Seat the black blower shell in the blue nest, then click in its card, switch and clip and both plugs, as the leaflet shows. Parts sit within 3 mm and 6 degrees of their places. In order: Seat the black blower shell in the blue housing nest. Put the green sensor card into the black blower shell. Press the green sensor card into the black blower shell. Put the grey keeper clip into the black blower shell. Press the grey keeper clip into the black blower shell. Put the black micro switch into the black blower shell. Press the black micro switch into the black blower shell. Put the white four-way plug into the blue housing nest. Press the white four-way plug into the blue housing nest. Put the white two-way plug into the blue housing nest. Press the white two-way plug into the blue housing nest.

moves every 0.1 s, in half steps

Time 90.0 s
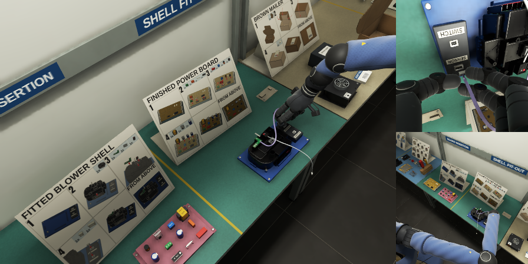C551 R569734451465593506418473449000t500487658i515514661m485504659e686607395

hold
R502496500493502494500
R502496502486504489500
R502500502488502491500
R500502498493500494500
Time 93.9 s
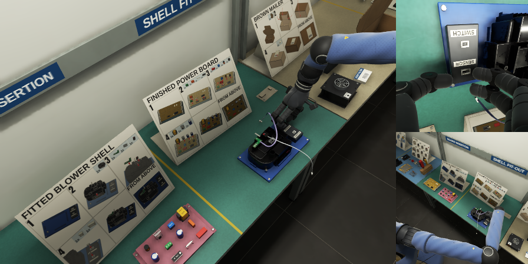C551 R570739453474596489423472442029t500474659i515526660m485524660e678618402

R502496498i500499500
hold
hold
hold
hold
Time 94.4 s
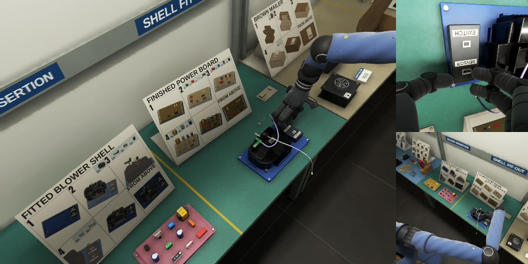C551 R570739453473595487425470441029t500474659i515525660m485524660e678618402

R512476511
R521458523500498500500
R515458524500490498500e490506506
R503474513500480498500e482536516
R497482512500476498500e477544519
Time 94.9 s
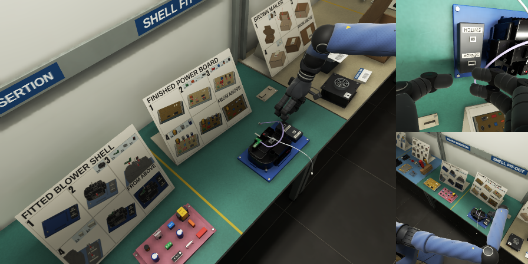C551 R573732458475596485429471436029t500474659i515525660m485524660e677618402

R499480512500476498500e474526517
R498480508503476497500e464500514
R497480505503474497500e456482512
R495482503503470497500e448466511
R495484505502470498500
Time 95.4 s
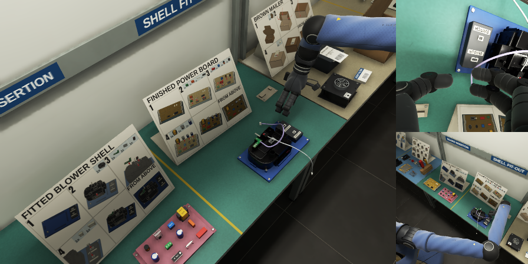C551 R572728461481596481446474420029t500474659i515525660m485524660e669617405

R494484507502468498500
R494482509503458497500
R487476511505446497500
R485472513507438497500
R487470513507436497500
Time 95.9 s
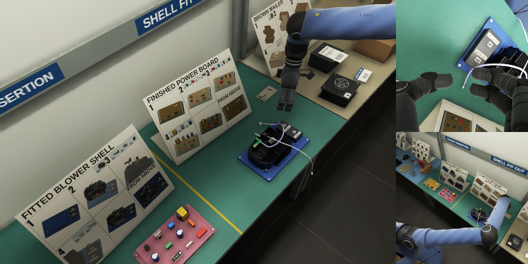C551 R569724464492597479484478404029t500474659i515525660m485524660e649600405

R487472513508436500500
R485476513508436500500
R481484512508436500500
R475492509508436502500
R472498506508436502500
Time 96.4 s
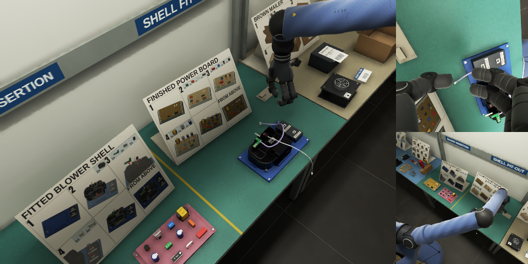C551 R565720468504599483536483408029t500474659i515525660m485524660e628586402

R472500506507434504500
R472500506507434504500
R472500506507436506500
R470500505507436506500
R472502508505436507500
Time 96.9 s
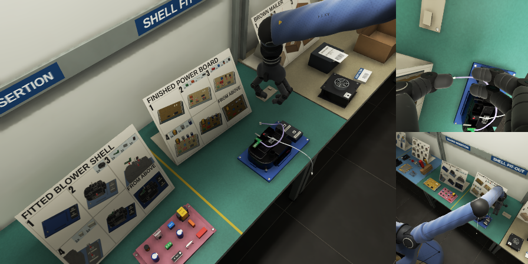C551 R556721470508599494586490450029t500474659i515525660m485524660e614579398

R470500507505436507500
R474502506505436507500
R475506500504434509500
R479512493502436509500
R477522484502442509500e488512506
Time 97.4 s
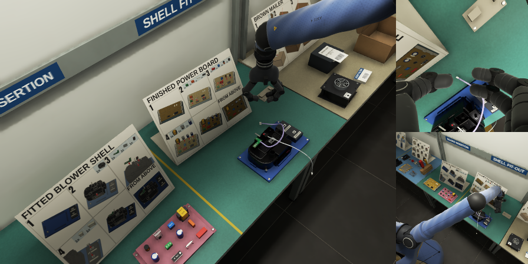C551 R548724472504600500600496507029t500474659i515525660m485524660e607575395

R474534480500448508500
R472542477501466506500
R472540477
R481524483
R492506490
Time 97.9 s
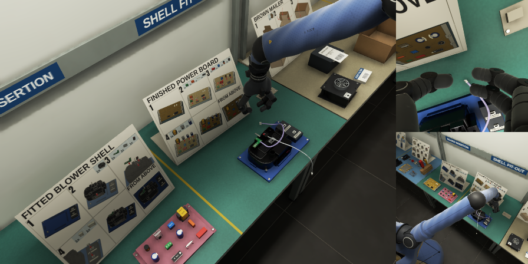C551 R541734467500600501595499532029t500474659i515525660m485524660e603578396

hold
hold
R500496498500500500500
hold
R503498495498496500500t500505500i500495500m500495500
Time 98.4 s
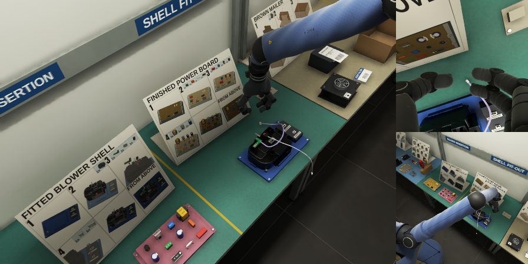C551 R541734467500600501595500532029t500474659i515525660m485524660e603579396

R507500485496484499500
R511504478493472496500t500501500i500499500m500499500
R512504474491466494500t500502499i500498499m500498499
R513506472491462494500t500499500i500499500m500499500e480516506
R513506472491462494500t500501499i500498499m500498499e490520510
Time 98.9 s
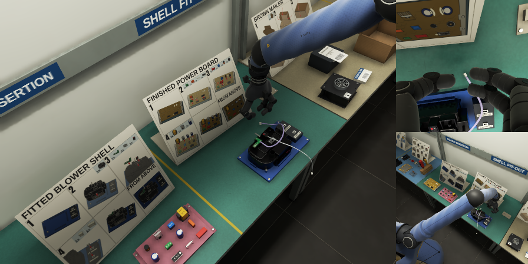C551 R544736462504600495584499554020t500478658i515521660m485520660e599578395

R515508473491464494500t500505497i500495498m500495498e490522510
R513508472491464494500t500501500i500499500m500499500e480522508
R510510474491466494500t500503500i500498500m500498500e480524508
R509514479494472492500t500499502i500502501m500502501e479528510
R509518486497480495500t500499501m500502501
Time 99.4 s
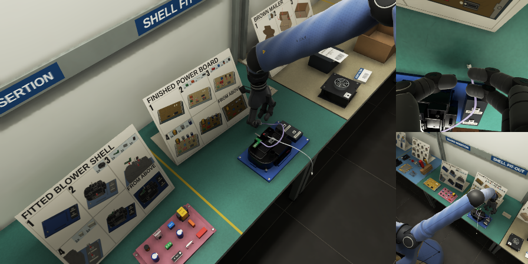C551 R547740456513599491563499578015t500481658i515518659m485518659e597581396

R509516490498490498500
R508510492
hold
hold
hold
hold
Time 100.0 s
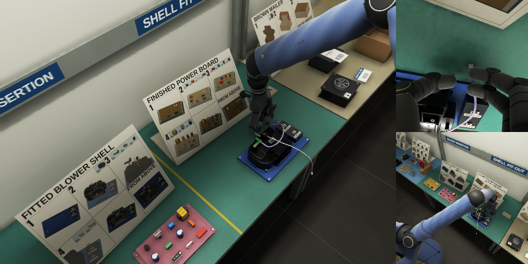C551 R548743454514599491559499581018t500479658i515519660m485519660e596582396

R500504498500514500500
R500510500500524500500
R502512500500520500500
R500508498
R498502489
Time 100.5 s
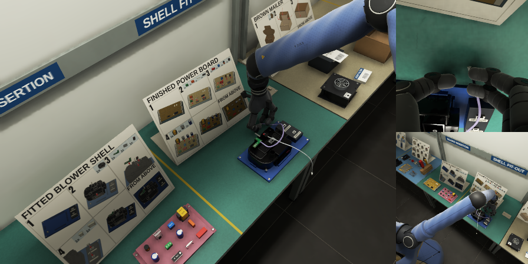C551 R548746455513599489569499573018t500479658i515519659m485519660e598585398

R497500485
R495498485i500501502
R495498485
R496498483
R498502483i500501502
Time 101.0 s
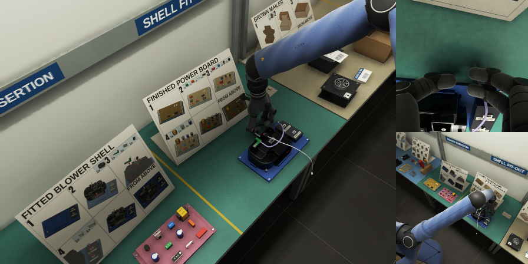C551 R547746451513599489569499573018t500479658i515519659m485519660e598584398

R497504485
R499504487
R501494494500496502500i500503503
R504482501501492504500i500501500
R506480508505484507500i500500499
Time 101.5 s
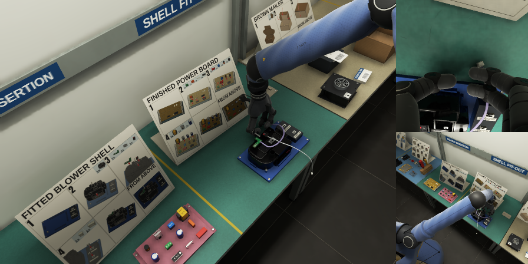C551 R546745450512599490567500575018t500479658i515520661m485519660e599583398

R508490512508478510500
R507498516509474512500
R508500518509474512500
R509500516509474512500
R509498514508478512500
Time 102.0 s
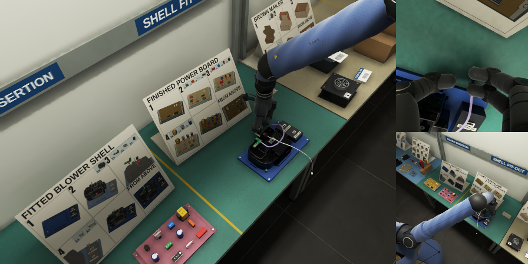C551 R548745455503600499548500588018t500479658i515520660m485519660e605580397

R505496507505486507500
hold
hold
hold
hold
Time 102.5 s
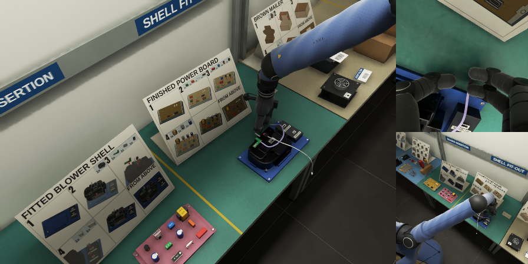C551 R548745456500600501543499590018t500479658i515520660m485519660e608580397

R503496497
hold
hold
hold
R502492500500508500500
